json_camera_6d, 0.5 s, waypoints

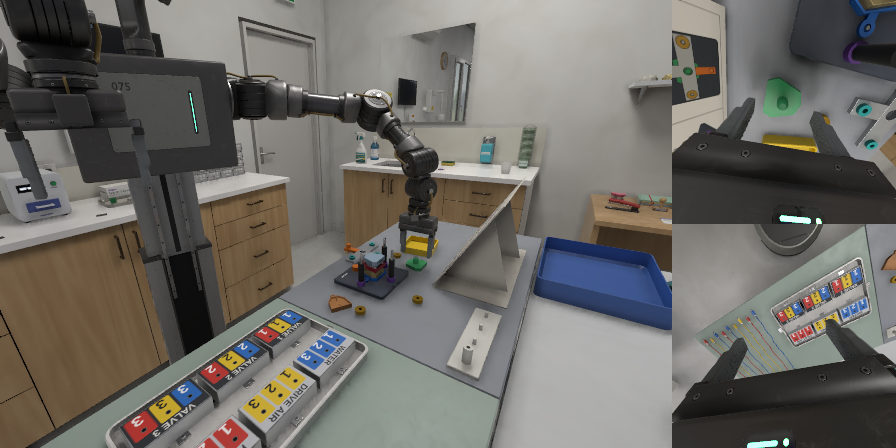R -340 -58 428, 3 94 33, 80 -22 55, 110. L 260 87 981, 2 94 34, -81 -19 56, 78. Camera 465, -3 -94 -33
{"right": {"position": [-0.340, -0.058, 0.428], "rotation": [-0.596, -0.251, 0.763, 0.803, -0.220, 0.554], "gripper": 0.110}, "left": {"position": [0.260, 0.087, 0.981], "rotation": [-0.592, 0.286, -0.753, -0.805, -0.186, 0.563], "gripper": 0.078}}

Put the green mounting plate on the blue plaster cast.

{"right": {"position": [-0.340, -0.058, 0.428], "rotation": [-0.596, -0.251, 0.763, 0.802, -0.220, 0.555], "gripper": 0.110}, "left": {"position": [0.262, 0.122, 0.994], "rotation": [-0.601, 0.285, -0.747, -0.799, -0.180, 0.574], "gripper": 0.078}}
